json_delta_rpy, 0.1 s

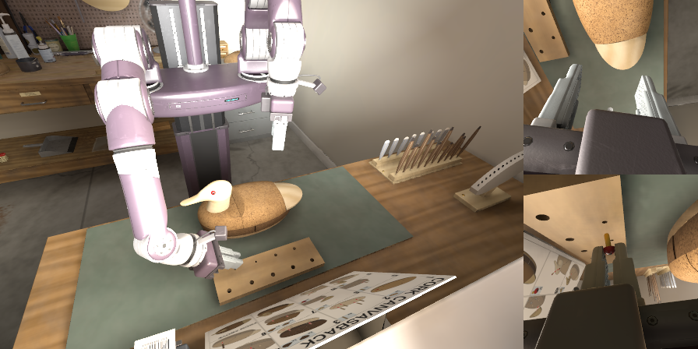R 555 -52 69, 1 69 -72, -100 1 0, 11. L 397 120 310, 0 1 -100, -92 39 0, 59. Base. Camera 871 -130 644, -69 31 -65, 37 93 4

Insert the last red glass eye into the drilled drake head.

{"right": {"position": {"x": 0.8, "y": 1.2, "z": -0.4}, "rotation": {"roll": -0.2, "pitch": 0.1, "yaw": 0.0}, "grip": 0.00}, "left": {"position": {"x": 0.8, "y": 1.6, "z": -0.5}, "rotation": {"roll": -0.2, "pitch": 0.1, "yaw": 0.0}}, "base": {"forward": -9.9, "left": -7.8, "turn_left": 0.0}}
